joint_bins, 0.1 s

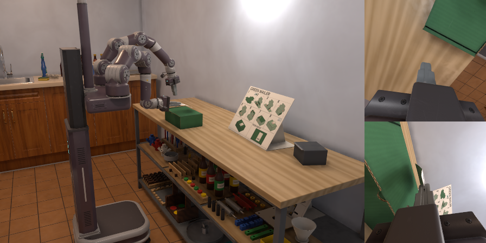R joints -45 52 39 91 44 -85 -89, 499 34 143, 99 2 -12, 12 1 99, 0. L joints 7 35 29 70 2 35 -82, 566 246 168, 18 0 -98, -94 -28 -17, 0. Torso joints 763. Base. Camera -296 -1795 602, 39 88 -28, 91 -41 -1

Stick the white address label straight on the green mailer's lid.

128 127 128 128 128 129 128 0 128 128 128 128 128 129 127 0 128 128 128 128
